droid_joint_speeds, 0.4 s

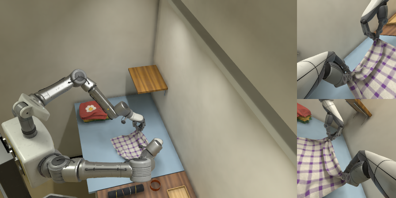R joints 90 65 -119 101 45 -11 61, 710 -249 905, 6 4 -100, 83 56 7, 0, tips 18 49 132, 18 62 135, 5 55 133, -11 54 131. L joints 95 32 -115 88 45 -27 84, 740 -40 906, 6 -5 -100, -84 53 -7, 0, tips 19 -50 132, 25 -63 136, 6 -60 134, -11 -56 131. Torso joints 716. Base. Camera -132 -1042 2435, 50 54 -68, 77 -63 7

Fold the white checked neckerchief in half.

[-0.14, -0.23, -0.01, -0.41, 0.08, 0.19, -0.07, 1.00, 0.000, 0.000, 0.000, 0.000, 0.000, 0.000, 0.000, 0.000, 0.000, 0.000, 0.000, 0.000, -0.11, -0.23, -0.09, -0.47, 0.16, 0.23, -0.18, 1.00, 0.000, 0.000, 0.000, 0.000, 0.000, 0.000, 0.000, 0.000, 0.000, 0.000, 0.000, 0.000, 0.005, 0.000, 0.000, 0.000]
